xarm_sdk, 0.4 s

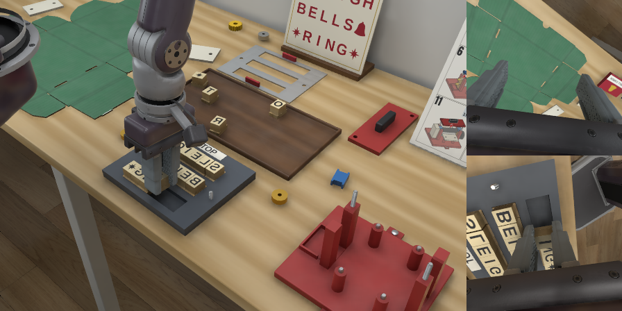R 231 -280 845, -11 5 -99, -90 41 12, 23. L 459 198 1052, 0 0 -100, 0 100 0, 94. Base. Camera -277 -563 1396, 71 23 -66, 30 -95 -1
right.set_servo_cartesian([231.3, -279.8, 845.5, 172.9, 0.1, -114.2])
right.set_gripper_position(207)
left.set_servo_cartesian([458.7, 198.3, 1052.1, 179.9, -0.1, 180.0])
left.set_gripper_position(850)
base.move(0.0, 0.0, 0.0)

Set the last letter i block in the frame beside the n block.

right.set_servo_cartesian([233.0, -278.4, 837.1, 173.4, 0.5, -114.2])
right.set_gripper_position(0)
left.set_servo_cartesian([458.9, 198.3, 1052.0, 179.9, -0.1, 180.0])
base.move(-0.1, 0.0, 0.0)
